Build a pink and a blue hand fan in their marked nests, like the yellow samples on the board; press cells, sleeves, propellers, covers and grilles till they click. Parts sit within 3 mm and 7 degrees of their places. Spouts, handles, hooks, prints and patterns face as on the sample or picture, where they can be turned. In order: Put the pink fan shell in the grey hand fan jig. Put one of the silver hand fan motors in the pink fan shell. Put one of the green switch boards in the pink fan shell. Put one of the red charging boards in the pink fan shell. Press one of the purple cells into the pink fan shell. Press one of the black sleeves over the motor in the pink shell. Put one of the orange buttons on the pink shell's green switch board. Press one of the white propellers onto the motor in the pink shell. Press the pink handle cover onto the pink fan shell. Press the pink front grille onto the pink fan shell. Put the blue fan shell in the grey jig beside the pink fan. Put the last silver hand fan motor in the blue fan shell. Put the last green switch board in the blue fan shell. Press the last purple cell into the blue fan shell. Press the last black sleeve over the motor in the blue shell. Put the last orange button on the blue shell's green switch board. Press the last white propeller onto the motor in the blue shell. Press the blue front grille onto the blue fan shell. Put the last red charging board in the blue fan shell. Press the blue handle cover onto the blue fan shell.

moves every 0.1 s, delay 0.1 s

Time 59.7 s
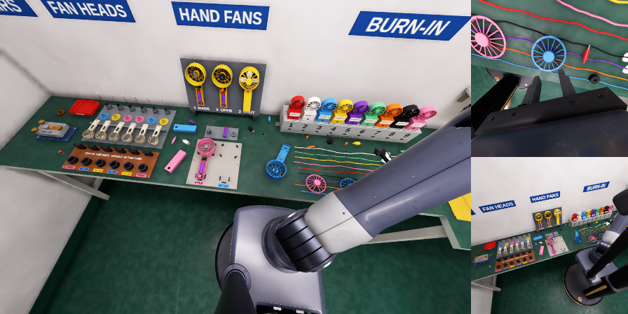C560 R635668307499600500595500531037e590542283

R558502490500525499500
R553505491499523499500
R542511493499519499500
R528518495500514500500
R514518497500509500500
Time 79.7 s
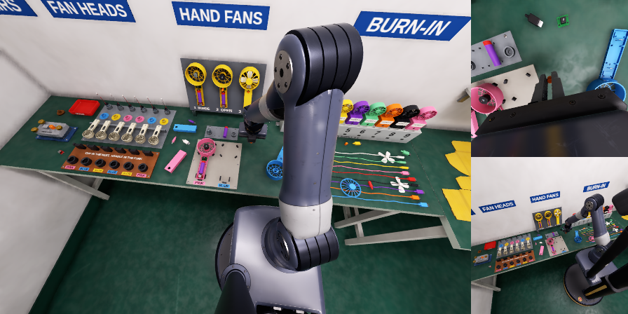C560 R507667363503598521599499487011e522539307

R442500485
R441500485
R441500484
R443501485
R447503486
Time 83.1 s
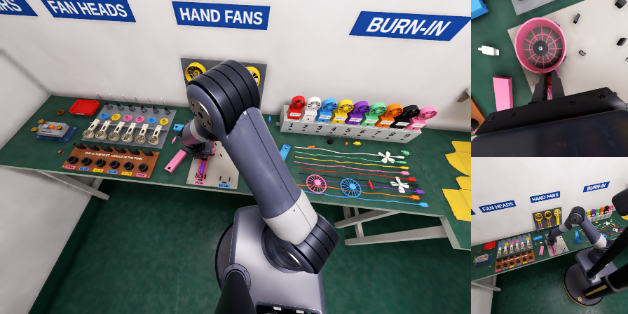C560 R461678352502598521599500488011e494551305

R501504499
R501503499
R501502499
hold
hold
R501499500
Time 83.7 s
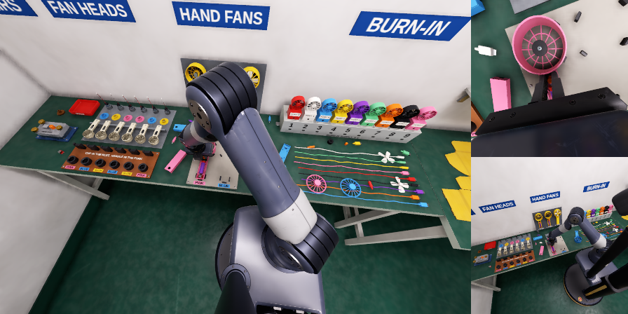C560 R461679352502598521599500488011e493552306

hold
hold
hold
R501500499500500500507
hold
R500499499
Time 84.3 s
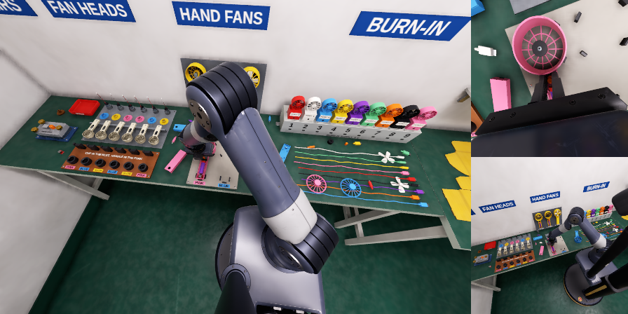C560 R461680352503598521599500488018e493552306

R500494500
R501488500
R507480499500499500500
R515475497500498500508
R528477495499497500500
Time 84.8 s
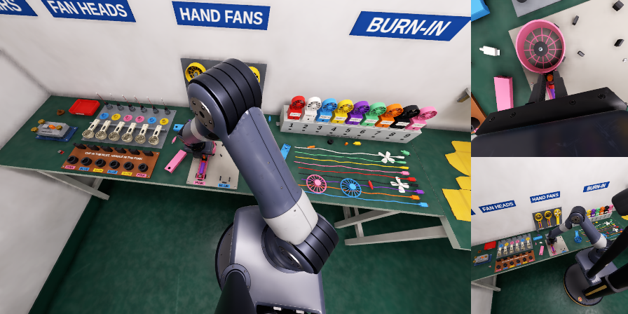C560 R463673352502598521599500489018e498547303

R543484493499496500500
R553492492499495500500
R559497491498495500500
R563499490498495500500
R563499490498494500500
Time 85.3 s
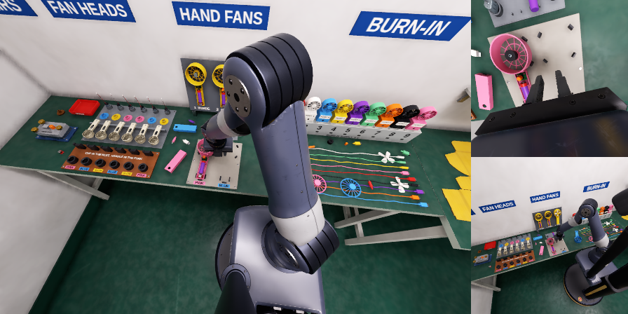C560 R489668348500598518600500498026e514537300

R563499490498494500500
R562500491499495499500
R563500491499494499500
R562499491498494499500
R562499490498494499500
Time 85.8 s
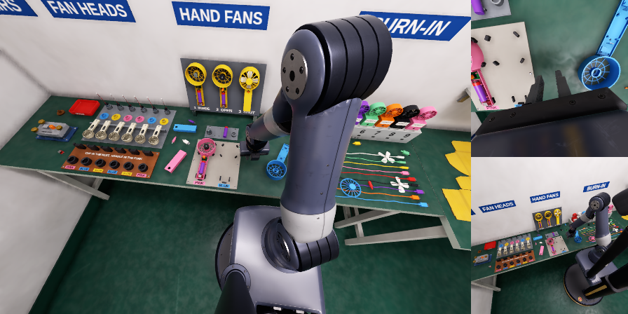C560 R522668342498599516600500509026e533533299

R563500491498494499500
R563500491498494499500
R562500491499495499500
R562500491499495499500
R562500491498494499500
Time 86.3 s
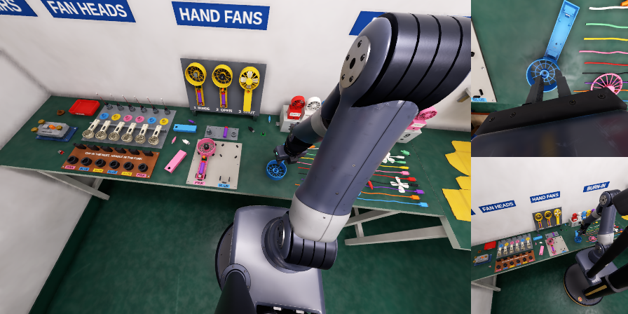C560 R556668337497599513598500519026e552532297

R562500491498494499500
R563500491498494499500
R564500492498494499500
R564500492498494498500
R563500492498494498500
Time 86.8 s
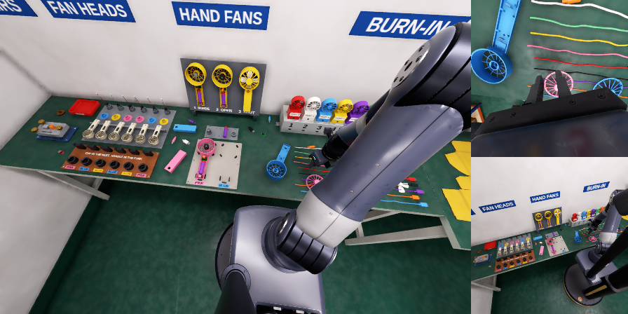C560 R593668332497600509595500531026e569536294

R563500491498494499500
R562500491498494499500
R564500491498494498500
R562500492498494498500
R563500492498494499500
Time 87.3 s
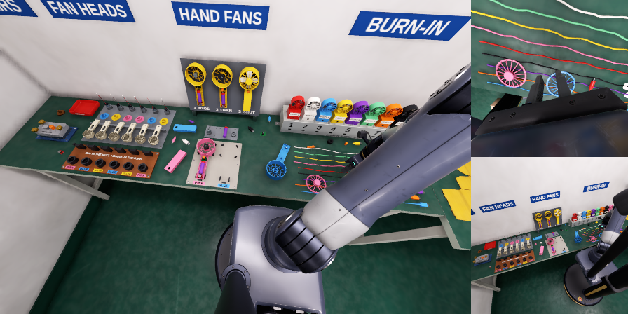C560 R624668327498600506591500541026e586544292

R561500491499495499500
R562500491499495498500
R561500491498494498500
R561500491498494499500
R560502491499494499500
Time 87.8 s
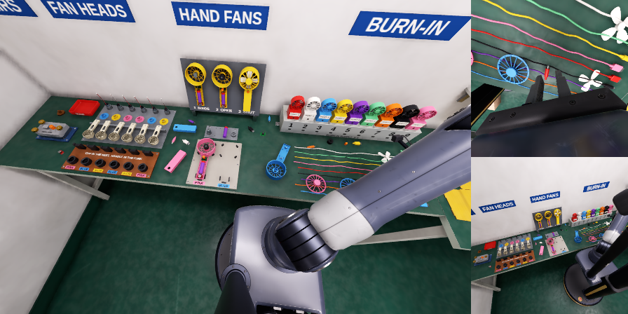C560 R658668322499600502586500551026e603557290

R557504492499495498500
R546510493499496498500
R534518495499496499500
R519522497
R507519499500499499500
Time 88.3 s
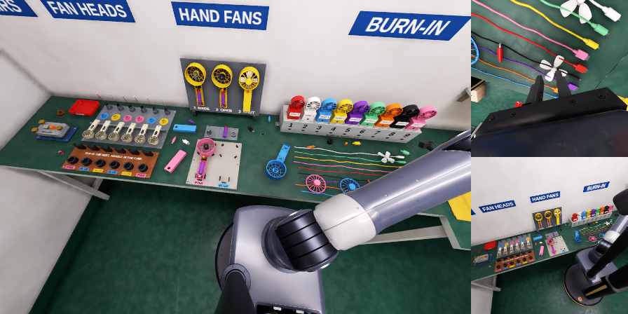C560 R683674318499600500582500558026e616576289

R501511500
R499504500
hold
hold
hold
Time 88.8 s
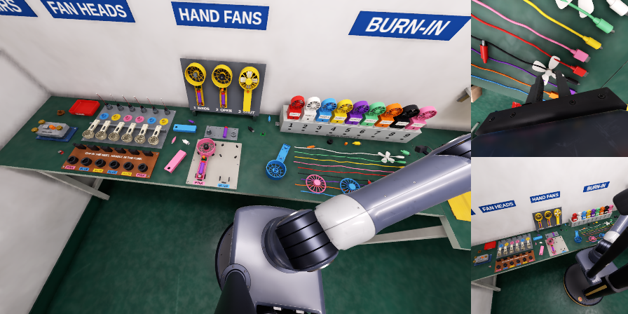C560 R684678318500600500581500558026e616578289

hold
hold
R497499500
hold
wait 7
R499506499
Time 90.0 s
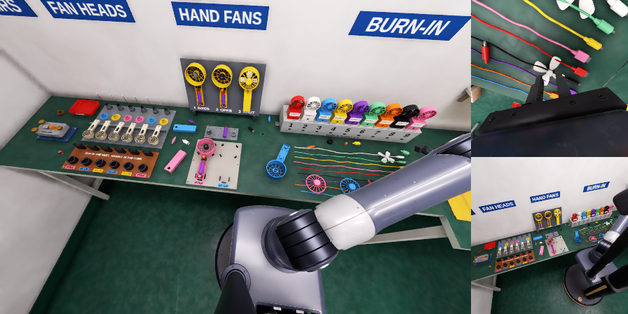C560 R683678318500600500581500558026e616577289

R499513499
R499514500
R500510500
R500506500
R499502499
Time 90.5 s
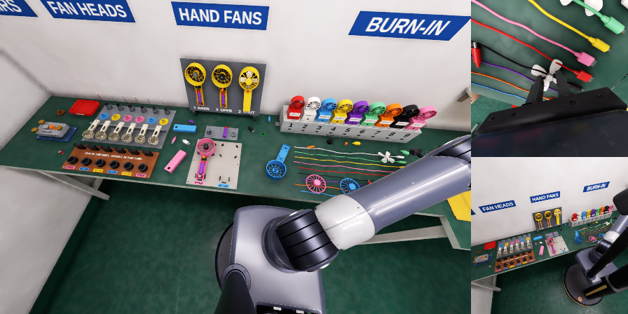C560 R683684318500600500581500558026e618581290

hold
R499499500500500500483
hold
hold
hold
hold
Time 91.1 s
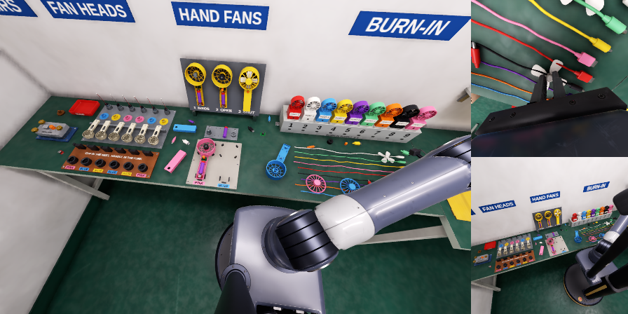C560 R683684318500600500581500558014e618581290

hold
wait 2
R499491499
R498482499
R494471501
R488464503
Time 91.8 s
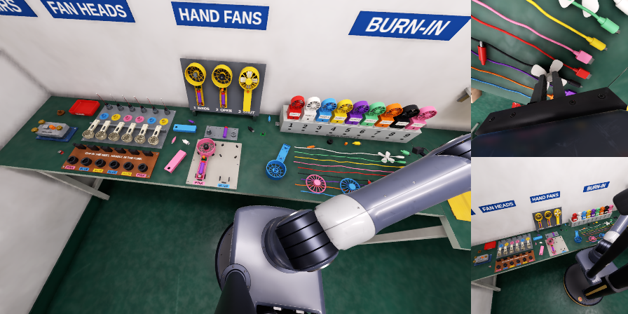C560 R682675319500600500581499558014e615576289

R476466505
R464475507
R451486510
R442494512500499500500
R437498513
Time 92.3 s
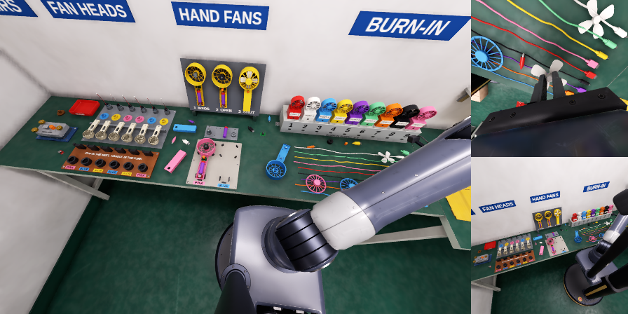C560 R661666323501600500581499559014e602556291

R438499512
R438500512
R438499512
R438499513
R437499513500499501500
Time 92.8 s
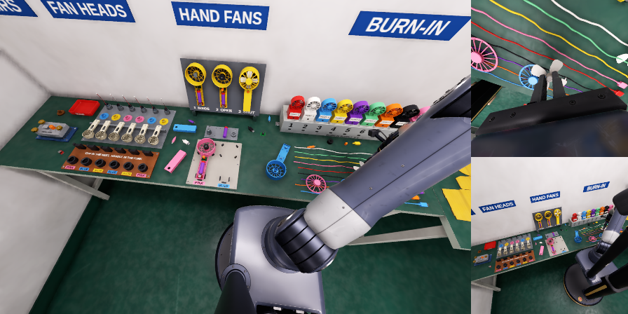C560 R627666330501600500581499559014e584544295

R437500513
R437500513
R439499512
R439499512
R438500513500499500500
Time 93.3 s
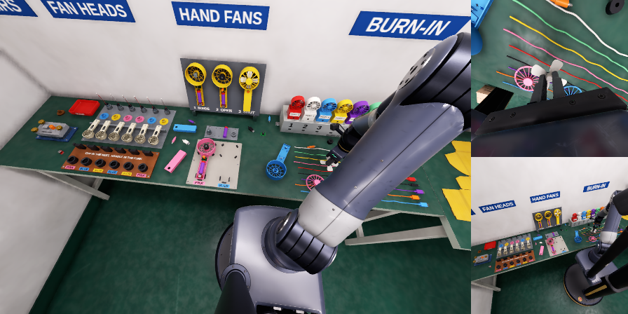C560 R593666337501600500580499559014e567537298

R438500513
R438499513
R440499513
R438500513
R437500514
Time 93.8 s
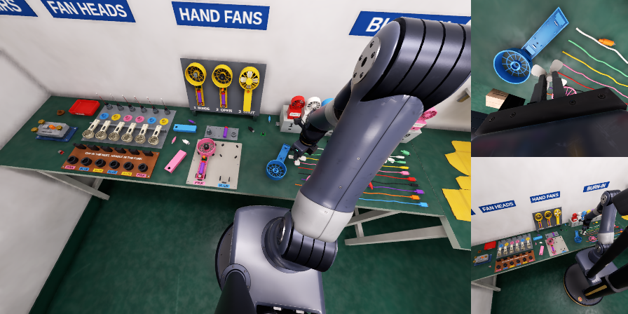C560 R560666344501600500580499560014e550535302

R438500514500499501500
R439500514
R438500514
R439499514
R438499514
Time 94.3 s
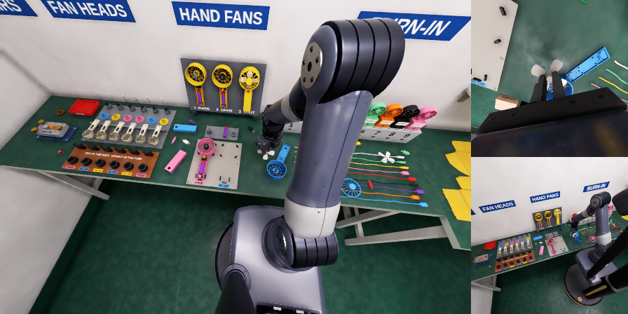C560 R526666352501600500579499561014e533537306

R437500514
R438500514500499501500
R438500515
R438500514
R438500514
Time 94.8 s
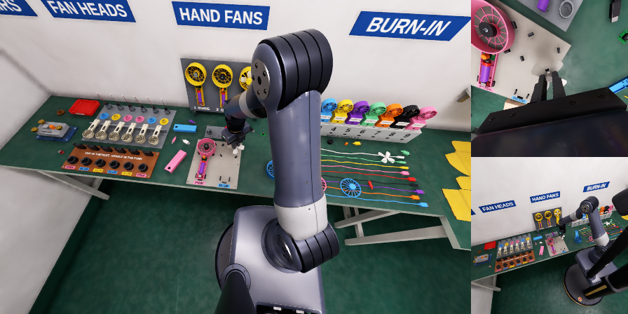C560 R492666359501600500579499561014e515543310

R440500513
R444501512
R454504510
R466508508
R480512505
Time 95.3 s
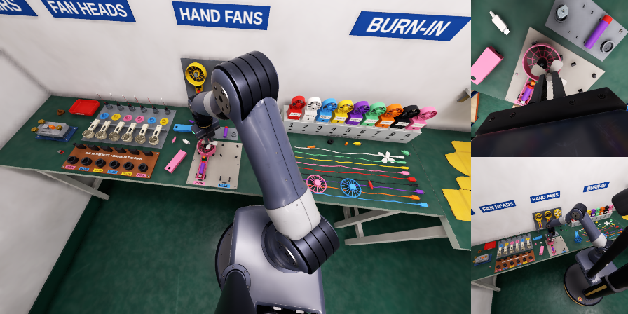C560 R464668365501600500579500561014e501554314

R492513501
R499508500
hold
hold
R501499499
R501499499500499500500
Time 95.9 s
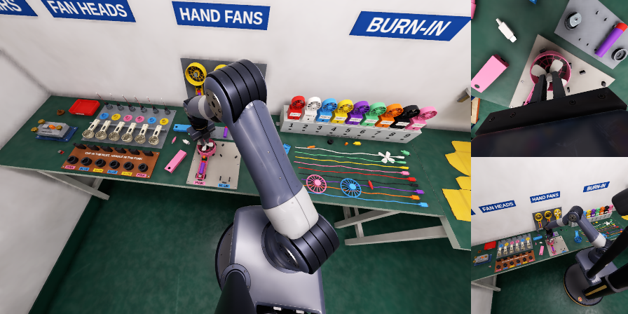C560 R462672366500600500579500561014e499556315

hold
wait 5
R501500499
R501502499
R502504499500499500500
R502504499
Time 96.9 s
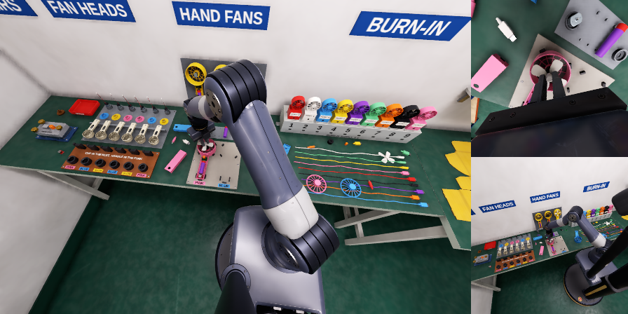C560 R462673366500600500578500562014e498557316

R501504499
R501504499
R500505499
R501505499
R501504499
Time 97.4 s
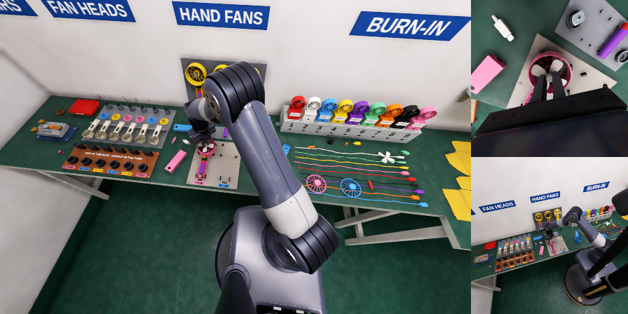C560 R462675366500600500578500563014e498558316

hold
hold
R500507499500500500492
R501510499
R500511499
R501513499
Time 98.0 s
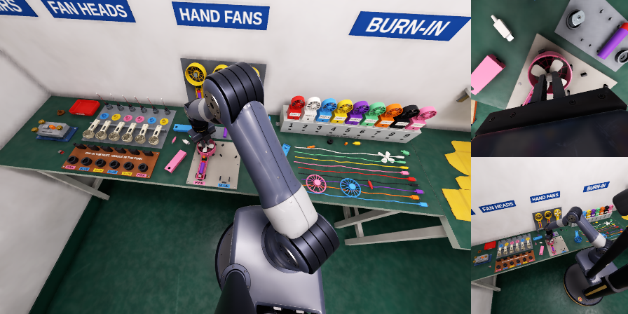C560 R462676366500600500578500563013e497559317

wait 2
R501510499
R500506499
R500503499
R500500499500500501510
R500500499500500501508
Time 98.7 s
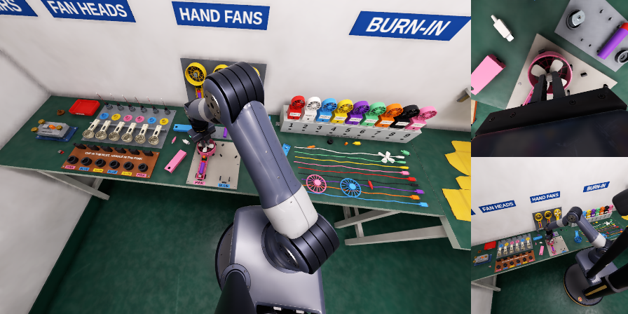C560 R462675366500600500578500563014e498558316

R501500499
hold
R501498499
R500492499500498500500
R498486498500496500500
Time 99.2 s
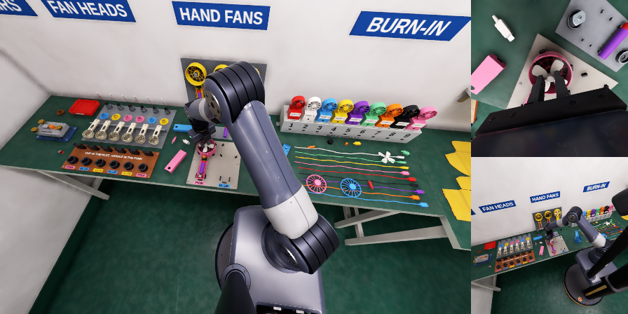C560 R462675365500600500578500563021e498557316

R494485496500489500500
R490488494500482500526
R485491491500475500500
R481494489500470500500
R478496488500467500500
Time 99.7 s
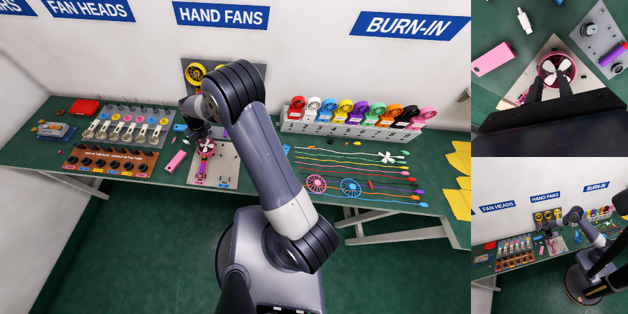C560 R456669362500600500553500585039e496555312

R477498488500466500500
R477498487500466500500
R478499488500466501500
R477499488500466501500
R477500488500466500500
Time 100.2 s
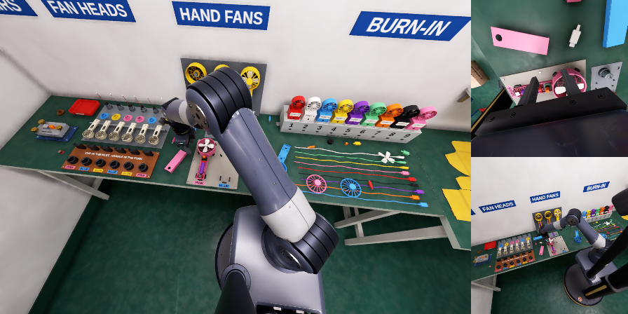C560 R444668356500600500492500600047e490557308

R477501487500466500500
R478501487500467500500
R478503488500467501500
R480506489500467501500
R485509491500471500500
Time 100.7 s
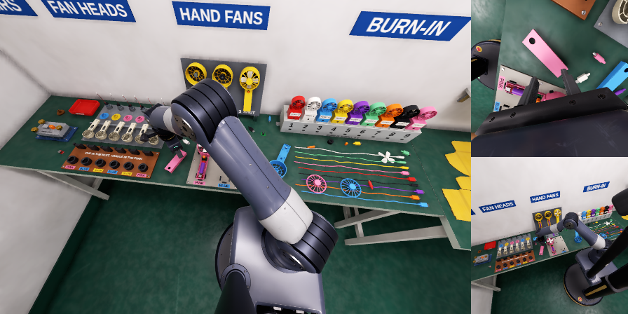C560 R431670350500600500434500575047e483562306

R490511494500477500500
R495513497500485500500
R499512498500491501500
R500507499500496501500
R501502500
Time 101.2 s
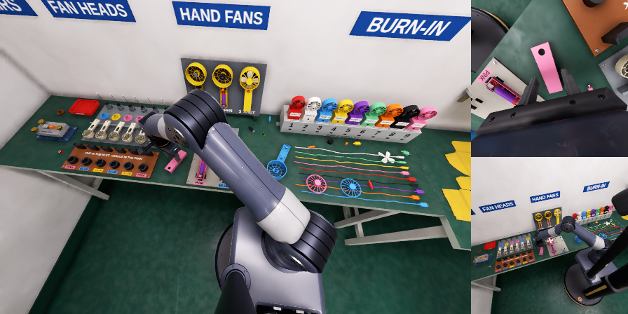C560 R427676347500600500413500550047e480566306

hold
hold
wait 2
R502499499
hold
hold
